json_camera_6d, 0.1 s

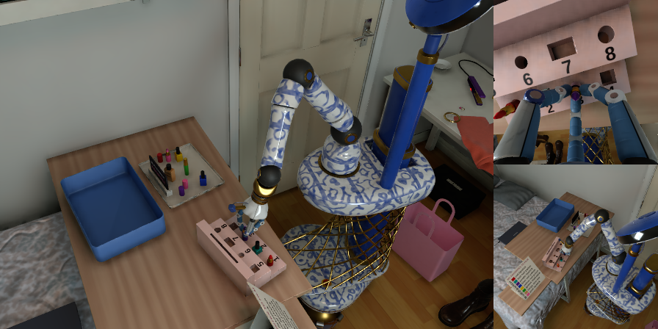R -1 228 1582, -29 77 57, 12 -56 82, 13, tips 0 -15 146, 13 7 146, -12 7 146. Base. Camera 1326, 2 -72 -69
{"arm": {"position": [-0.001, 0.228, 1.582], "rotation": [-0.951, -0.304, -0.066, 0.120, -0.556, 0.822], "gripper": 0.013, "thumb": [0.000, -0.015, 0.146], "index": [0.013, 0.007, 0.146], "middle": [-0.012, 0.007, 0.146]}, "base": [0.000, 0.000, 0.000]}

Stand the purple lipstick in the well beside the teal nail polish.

{"arm": {"position": [-0.002, 0.230, 1.583], "rotation": [-0.950, -0.304, -0.066, 0.120, -0.556, 0.823], "gripper": 0.000, "thumb": [0.000, -0.005, 0.141], "index": [0.001, -0.001, 0.139], "middle": [0.000, 0.000, 0.139]}, "base": [0.000, 0.000, 0.000]}
